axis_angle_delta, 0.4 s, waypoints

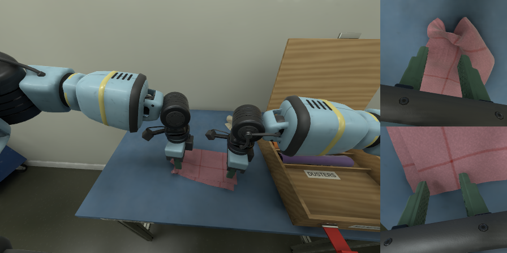R 450 -112 43, 0 -1 -100, 99 -14 0, 41. L 457 64 65, -1 0 -100, 100 -7 -1, 40. Base. Head 5 42. Camera 207 7 450, 74 6 -67, 9 -100 0

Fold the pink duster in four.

right position: -0.1 -0.1 -2.0; rotation: -0.01 0.00 1.00 4.3
left position: 0.1 -1.0 -2.7; rotation: -0.09 -0.90 0.43 0.6
head: -0.1 0.0
